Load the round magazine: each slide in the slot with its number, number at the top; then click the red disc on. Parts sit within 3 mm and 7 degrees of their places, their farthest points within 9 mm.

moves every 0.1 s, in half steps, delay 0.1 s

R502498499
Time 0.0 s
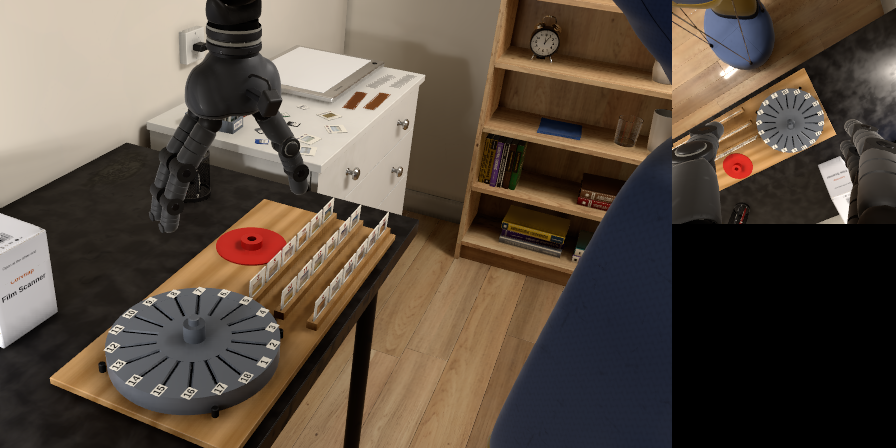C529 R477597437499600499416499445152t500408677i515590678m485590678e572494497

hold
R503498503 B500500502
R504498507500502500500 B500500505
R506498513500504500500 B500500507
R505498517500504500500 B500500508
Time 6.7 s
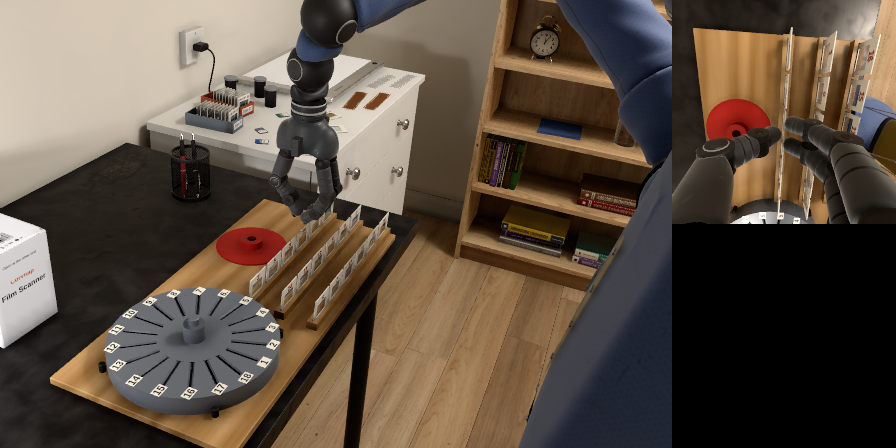C529 R497649525500600500591499460002t500486674i515510676m485510676e589521568

hold
hold
hold
hold
Ri500501500m500501500
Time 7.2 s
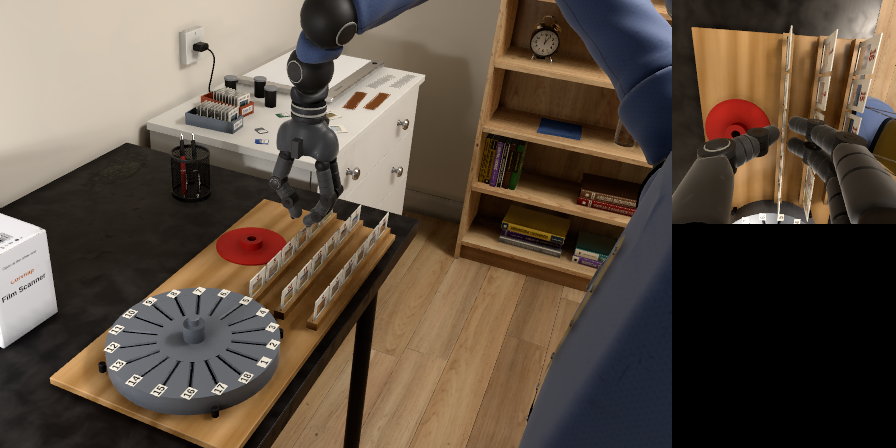C529 R497649525500600500591500459010t500483676i515516678m485516678e589522569

hold
R501496496
hold
R501496496
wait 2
R501502497501500502500
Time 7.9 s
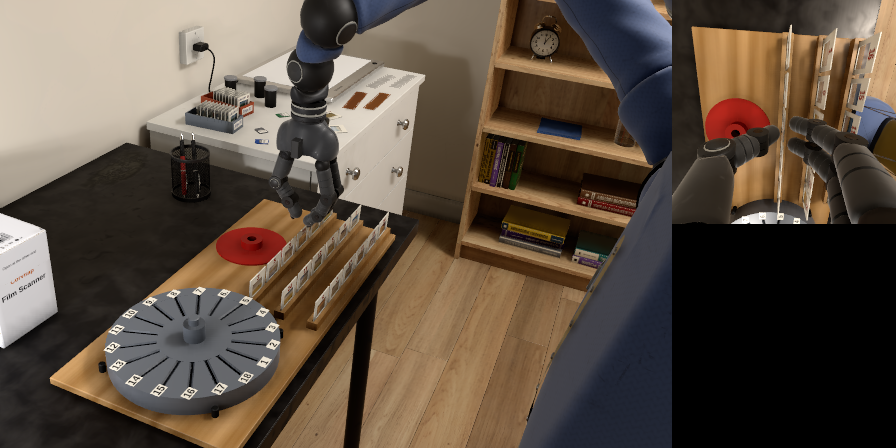C529 R497649525500600500591500459011t500483676i515516678m485516678e589521568

R502506499
R503514501501500502500
R502522499
R501524497
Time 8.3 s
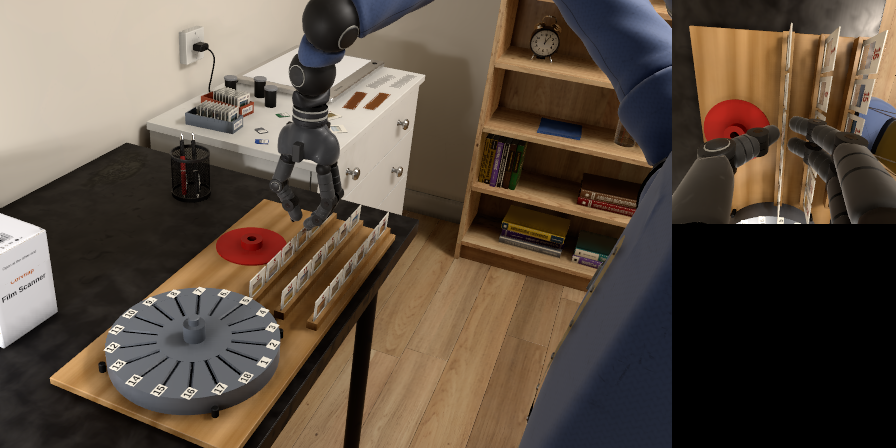C529 R498652525499600500591501459011t500483676i515516678m485516678e589523569

R499520498
R501514497
R501506497
R501500497
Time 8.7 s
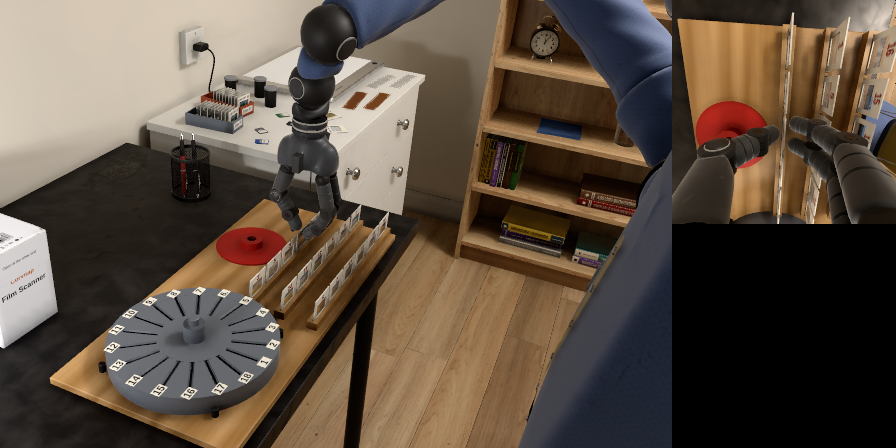C529 R497656525499600500591501459011t500483676i515516678m485516678e588526570

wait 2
R499500498t500504500i500495500m500495500
hold
R501500497t500504500
Rt500504500i500495500m500495500
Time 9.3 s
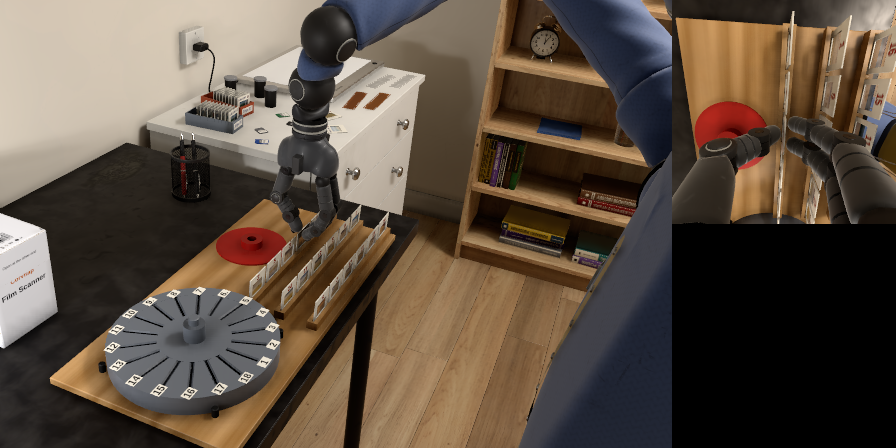C529 R497657525499600500591501459005t500485676i515513678m485513678e588526571

Rt500504500i500495500m500495500
R501494497t500504500e502496499
R501484497t500502499i500499499m500499499
R499470498t500507496i500496497m500496497
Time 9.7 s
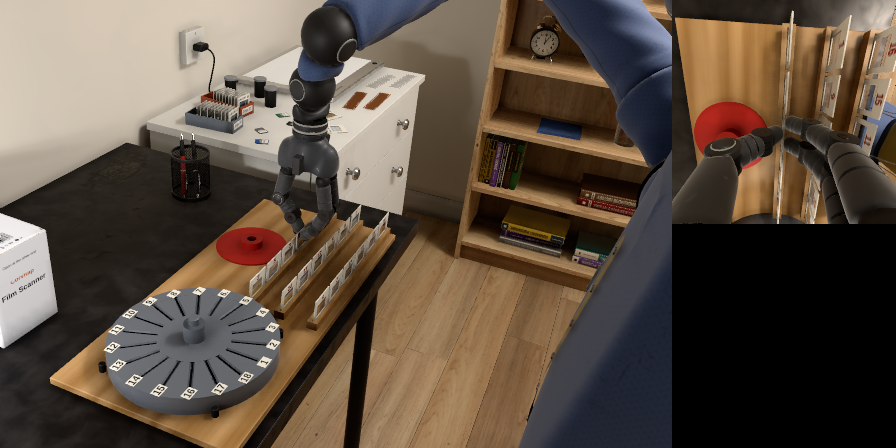C529 R498657525499600500591501459000t500488677i515510679m485510679e588526570

R499448498t500511494i500493496m500493496
R499432496500498500500i500492496m500492496
R492436488500492500500i500492497m500492497e509468482
R480452475500484500500e490470476
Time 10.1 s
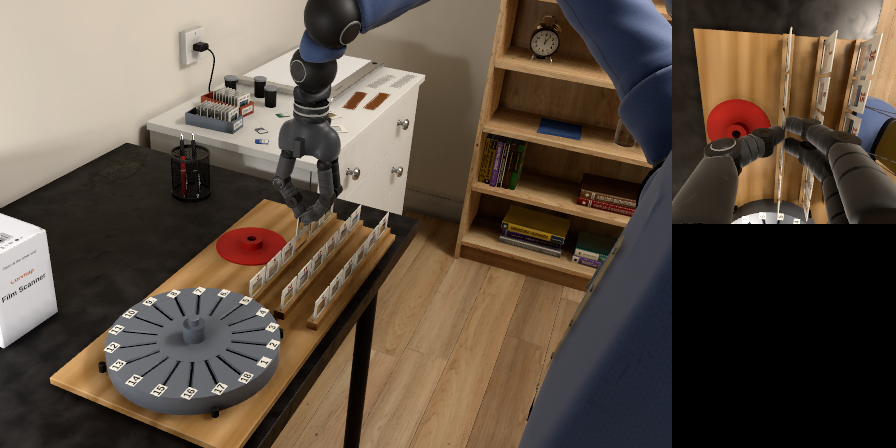C529 R498647525499600500592501460000t500490676i515509677m485509677e591521569

R462470453499470498500e461480468
R445484433497458499500e437486461
R429494415497446499500e417488449
R419496404496436499500e407490437
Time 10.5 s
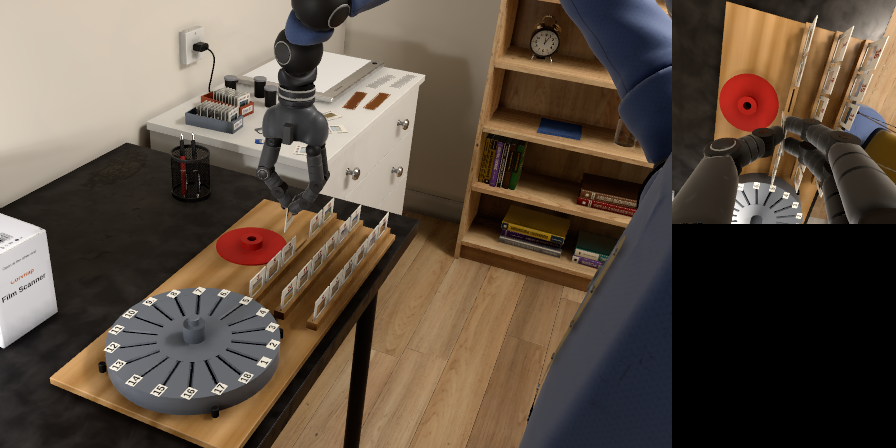C529 R490640516499600499598500480000t500490676i515509677m485509677e584515561

R416496399496432499500e402492428
R415496397496432499500e402494422
R415498397496432499500e403494413
R415498397496432499500e407496404
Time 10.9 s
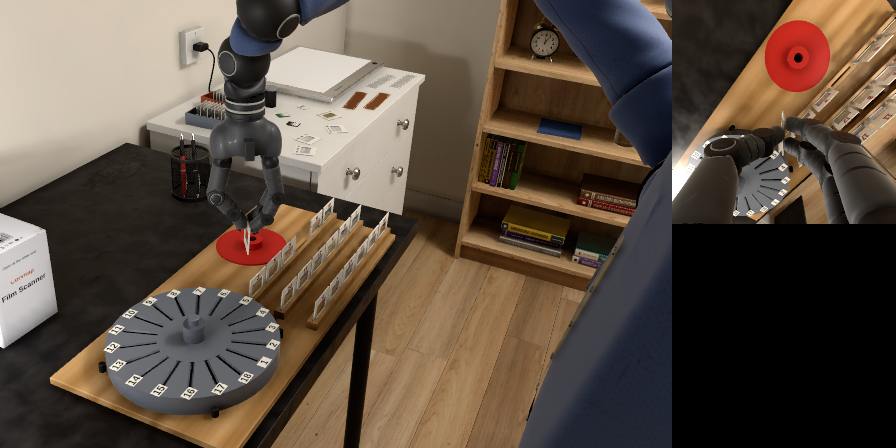C529 R472640495502600497596499529000t500490676i515509677m485509677e562512545

R416498399497432499500e410498394
R419498402497434499500e414500389
R425502408497440499500e425504394
R436508424497450499500e437508407
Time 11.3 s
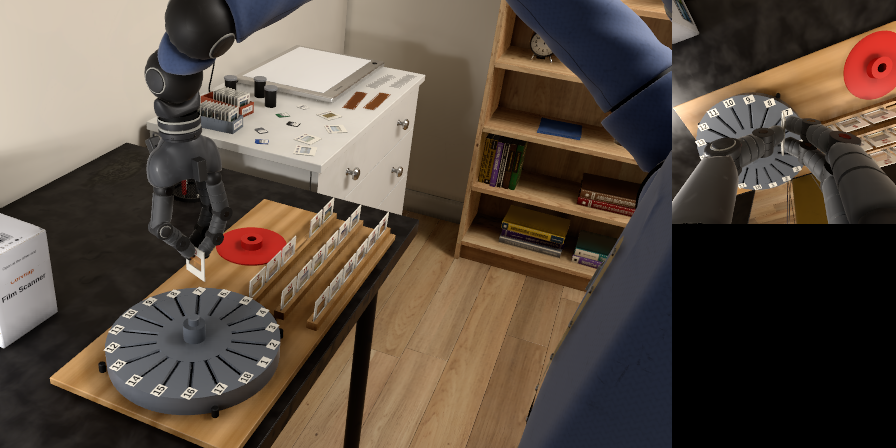C529 R454640473507600497569498572000t500490676i515509677m485509677e543510521

R453518444498462501500
R466522458498472501500
R480524475500484500500
R489520485501492502500
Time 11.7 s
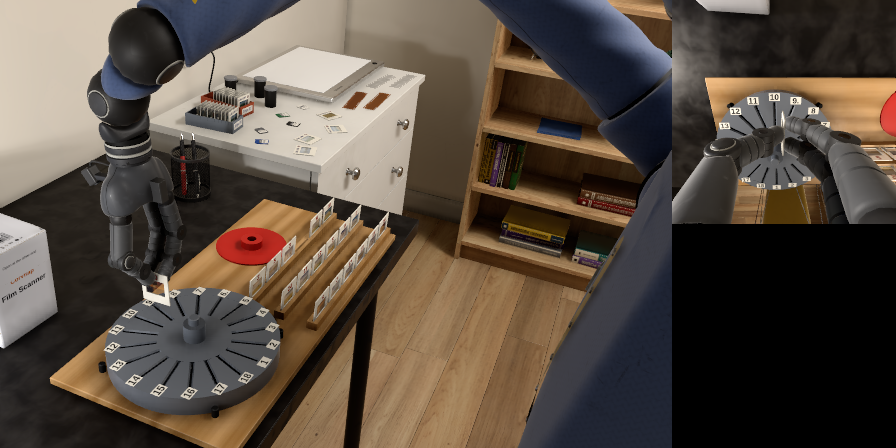C529 R443643461509600498546498589000t500490676i515509677m485509677e531512504

R497512490501496502500
R501506496
hold
R500500500
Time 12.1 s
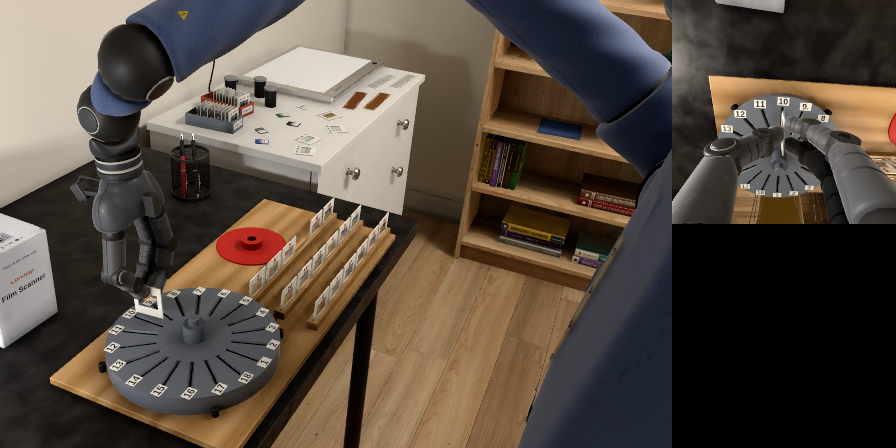C529 R441647458509600499540498592000t500490676i515509677m485509677e529514501

hold
R501500497
hold
R501498497
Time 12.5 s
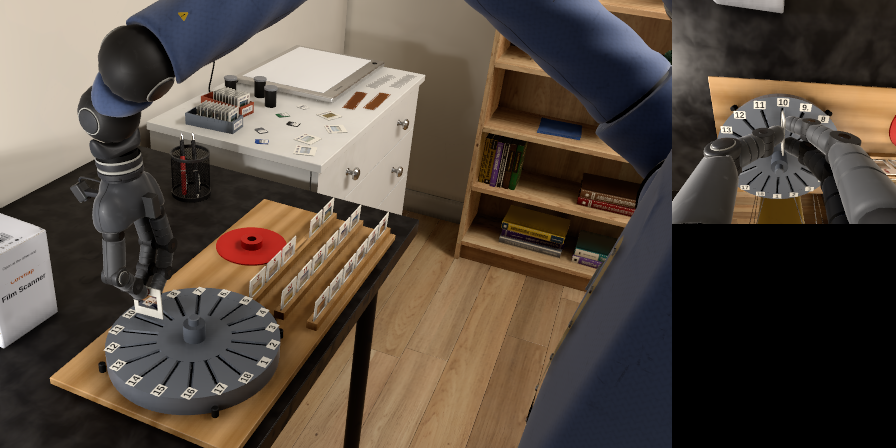C529 R441647458509600499540498592000t500490676i515509677m485509677e529514502

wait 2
R501500497
R500504500498498501500
R500508500
R500510500
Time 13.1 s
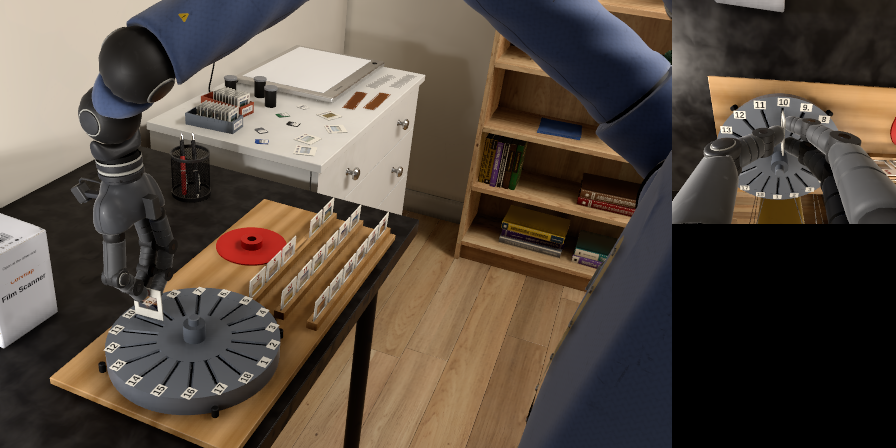C529 R441648458509600499540498592000t500490676i515509677m485509677e529515502

R497510499
R499508498501502502500
R503506497502502506500
R505506496503500510500
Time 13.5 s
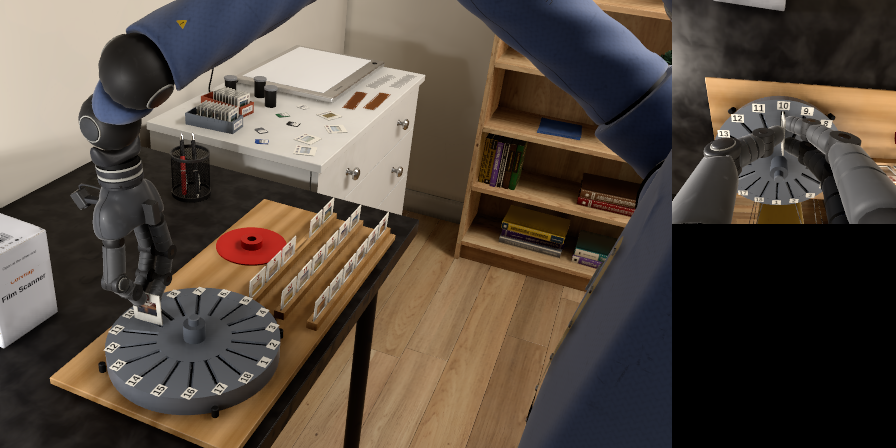C529 R440651459508600498540499592000t500490676i515509677m485509677e528516503

R505506496503500510500
R506508494504500507500
R503510495504500505500
R503510495501500504500
